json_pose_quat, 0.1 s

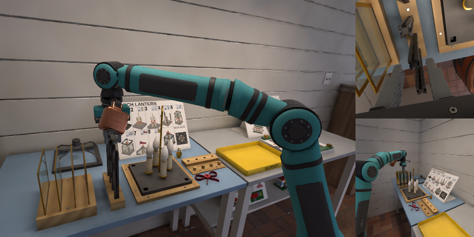R 707 436 241, 0 0 -100, -27 -96 0, 33. Base. Camera 78 728 555, 69 -65 -31, -67 -74 7
{"arm": {"position": [0.707, 0.436, 0.241], "rotation": [0.001, 0.991, -0.136, 0.002], "gripper": 0.033}, "base": [0.000, 0.000, 0.000]}

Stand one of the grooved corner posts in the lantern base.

{"arm": {"position": [0.708, 0.437, 0.206], "rotation": [0.001, 0.991, -0.136, 0.001]}}
